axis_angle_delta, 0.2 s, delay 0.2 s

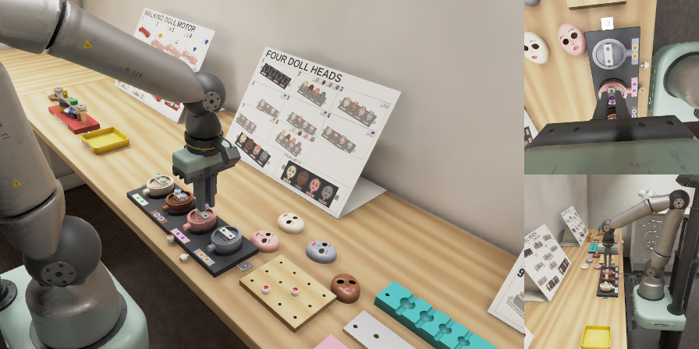R 302 -32 77, 0 0 -100, -100 0 0, 12. Base. Camera -98 -594 558, 60 61 -52, 73 -68 5

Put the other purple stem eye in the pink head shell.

position: 0.0 0.0 -1.1; gripper: 0.0
base: 0.0 0.0 0.0
